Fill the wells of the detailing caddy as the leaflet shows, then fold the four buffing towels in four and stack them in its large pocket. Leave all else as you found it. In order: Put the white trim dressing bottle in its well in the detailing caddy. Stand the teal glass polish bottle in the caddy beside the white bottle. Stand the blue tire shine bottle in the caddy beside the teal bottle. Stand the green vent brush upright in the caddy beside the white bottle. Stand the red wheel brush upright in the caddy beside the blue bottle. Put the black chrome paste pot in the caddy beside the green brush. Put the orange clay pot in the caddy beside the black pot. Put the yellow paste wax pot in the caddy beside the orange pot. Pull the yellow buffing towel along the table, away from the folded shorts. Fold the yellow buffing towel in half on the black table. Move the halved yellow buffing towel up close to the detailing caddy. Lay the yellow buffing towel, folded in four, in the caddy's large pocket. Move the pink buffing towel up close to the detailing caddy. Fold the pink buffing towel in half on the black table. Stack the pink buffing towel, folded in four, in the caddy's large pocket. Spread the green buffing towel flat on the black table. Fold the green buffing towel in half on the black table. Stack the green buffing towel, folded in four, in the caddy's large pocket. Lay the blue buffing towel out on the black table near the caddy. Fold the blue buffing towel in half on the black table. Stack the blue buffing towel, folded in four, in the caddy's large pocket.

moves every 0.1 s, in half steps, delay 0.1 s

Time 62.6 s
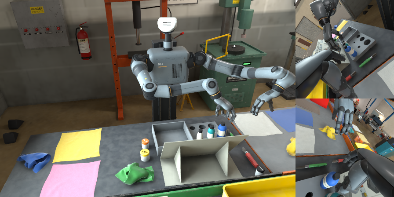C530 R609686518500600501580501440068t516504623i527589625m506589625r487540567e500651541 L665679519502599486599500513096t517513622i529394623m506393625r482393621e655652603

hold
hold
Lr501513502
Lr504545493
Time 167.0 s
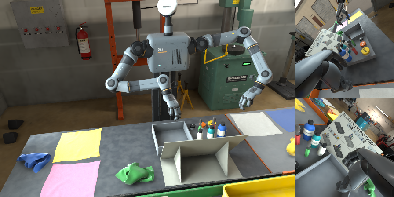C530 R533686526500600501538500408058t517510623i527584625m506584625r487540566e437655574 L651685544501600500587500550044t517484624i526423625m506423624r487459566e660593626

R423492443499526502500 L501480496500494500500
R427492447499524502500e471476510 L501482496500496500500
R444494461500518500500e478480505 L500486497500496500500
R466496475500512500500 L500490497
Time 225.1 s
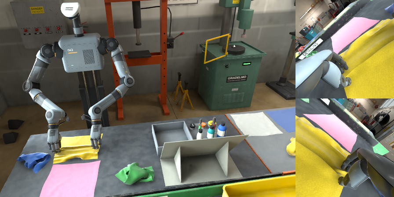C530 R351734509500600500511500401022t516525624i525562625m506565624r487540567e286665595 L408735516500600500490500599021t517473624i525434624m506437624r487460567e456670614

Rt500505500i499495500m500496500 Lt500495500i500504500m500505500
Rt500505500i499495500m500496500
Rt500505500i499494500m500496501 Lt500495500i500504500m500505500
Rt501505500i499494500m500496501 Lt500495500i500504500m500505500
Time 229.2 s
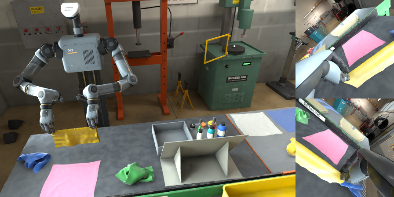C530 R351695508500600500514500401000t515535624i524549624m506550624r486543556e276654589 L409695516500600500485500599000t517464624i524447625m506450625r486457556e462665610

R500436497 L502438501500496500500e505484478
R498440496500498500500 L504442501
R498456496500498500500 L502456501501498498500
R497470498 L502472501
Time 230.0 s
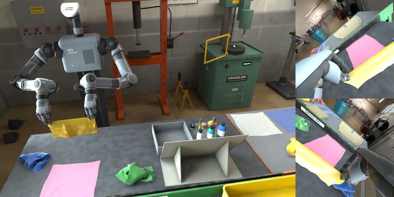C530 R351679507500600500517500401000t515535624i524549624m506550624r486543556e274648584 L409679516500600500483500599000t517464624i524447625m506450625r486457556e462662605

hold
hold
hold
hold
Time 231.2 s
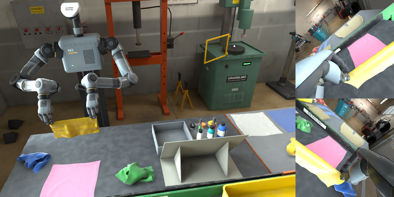C530 R356679506500600500520500402000t515535624i524549624m506550624r486543556e276648582 L413679517500600500480500598000t517464624i524447625m506450625r486457556e463662607

B503500541
R501500498 B503500547
B504500554
L504502501 B504500559
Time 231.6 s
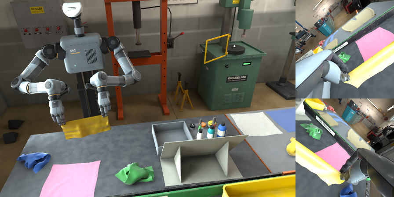C530 R375679504500600500533500406000t515535624i524549624m506550624r486543556e285648569 L431679523500600500467500595000t517464624i524447625m506450625r486457556e468662617

B504500565
R500500500 L504500501500498500500 B505500570
L503500502 B505500574
B505500577
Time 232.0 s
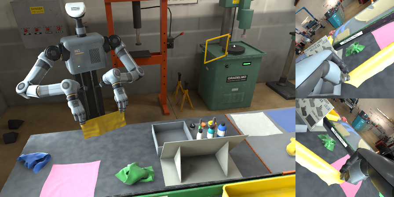C530 R405679505500600500551500414000t515535624i524548624m506550624r486543556e303649552 L456679535500600500449500586000t517464624i524447625m506450625r486457556e473662634

B505500581
L503500502 B506500583
R500500500 B506500584
B506500585
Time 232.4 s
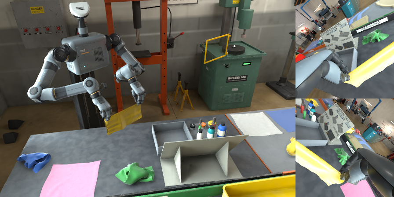C530 R440679515500600500570500429000t515535624i524548624m506550624r486543556e329649536 L482679556500600500429500571000t517464624i524447625m506450625r486457556e475662656

B505501584
B505501582
B505501580
B505501577
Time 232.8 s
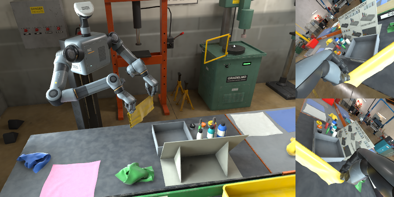C530 R472679534500600500586500449000t514536624i524548624m506550624r486543556e360649527 L503679584500600500414500551000t517464624i524447625m506450625r486457556e471662679

B505500573
B505500568
B505500563
R498500496 B504500558
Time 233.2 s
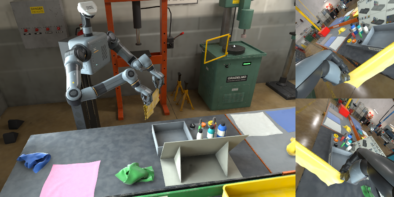C530 R496679556500600500595500468000t514536624i524548624m506550624r486543556e388649525 L515679612500600500405500531000t517464624i524447625m506450625r486457556e463662698

L500502500 B503500551
B503500545
B503500538
R499502494 L500500500 B502500530
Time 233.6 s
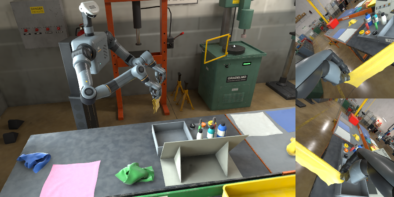C530 R509679574500600500599500483000t515536624i524548624m506550624r486543556e409649527 L519679632500600500401500517000t517464624i524448625m506450625r486457556e454662710

R499502494 B501500522
B501500514
R498500493 L498500499500502500500 B501500506
R499500494 B506500501
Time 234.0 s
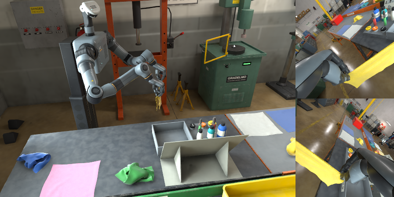C530 R513679582500600500599500489000t515536624i524548624m506550624r486543556e418649530 L520679640500600500401500511000t517464624i524447625m506450625r486457556e450662715

B517500499
B531500499
B544500500
L514508501 B553500500
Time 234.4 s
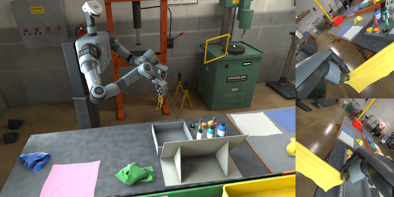C530 R521678581501600500599499489000t515536624i524548624m506550624r486543556e424648529 L528679639500600500401500512000t517464624i524447625m506450625r486457556e457662715

B557500500
B557500500
B553500500
B546500500
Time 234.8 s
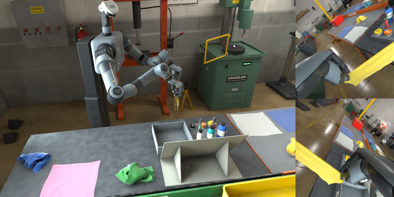C530 R547680578500600500599500489000t515536624i524548624m506550624r486543556e448648527 L554680636500600500401500512000t517464624i524447625m506450625r486457556e481662712

B536500500
B523500500
hold
B501500495
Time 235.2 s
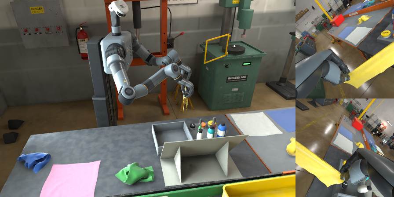C530 R562680577499600500599501489000t515536624i524548624m506550624r486543556e464648525 L569680635499600500401499512000t517464624i524447625m506450625r486457556e497662711

B500500486
B501500476
R503504493 B502500467
L508506496 B503500460
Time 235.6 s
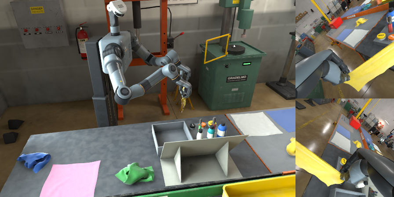C530 R557679571500600500599500484000t515536624i524548624m506550624r486543556e461648524 L567679629500600500401500516000t517464624i524447625m506450625r486457556e500662708

B504500453
L497498500 B504500447
B504500440
R498500496 B505500434
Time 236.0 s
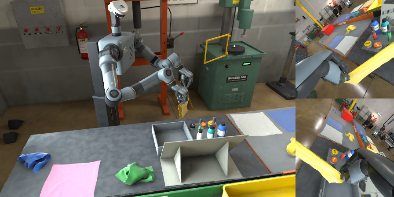C530 R548679552500600500595500470000t515536624i524548624m506550624r486543556e446648520 L566679608500600500405500531000t517464624i524447625m506450625r486457556e511662698

Lm500514492 B506500429
B506500425
R498502496 L501502498 B506500421
B506500419
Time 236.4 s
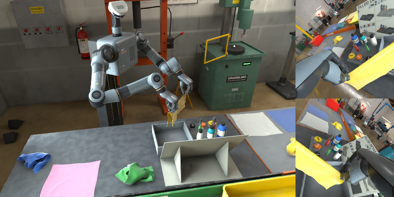C530 R529679528500600500586500450000t515536624i524548624m506550624r486543556e423648518 L559679578500600500414500551000t517464624i524447625m506450625r486457556e524662679

B506500417
B506500417
B506500417
B506500419
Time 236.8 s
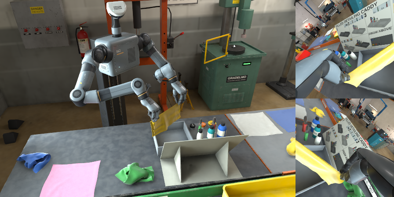C530 R501679506500600500571500430000t515536624i524548624m506550624r486543556e397648523 L542679547500600500429500570000t517464624i524447625m506450625r486457556e533662653

B506500422
B506500425
B505500429
B505500434
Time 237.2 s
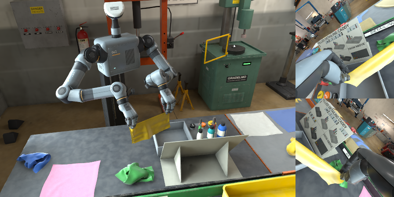C530 R471679492500600500553500415000t514536624i524548624m506550624r486543556e373648533 L521679523500600500447500585000t517464624i524447625m506450625r486457556e536662628

B505500441
R500500500 B504500448
L504502501 B504500455
R500500500 B503500463
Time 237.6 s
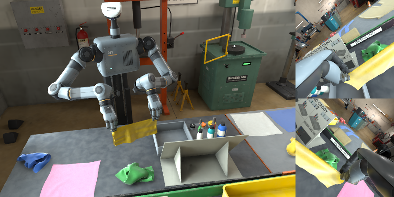C530 R447679487500600500538500407000t514536624i524548624m506550624r486543556e357648545 L501679508500600500462500593000t517464624i524447625m506450625r486457556e535662608

B502500472
L505502504 B502500480
R502500501 L505500504 B501500489
R503500500
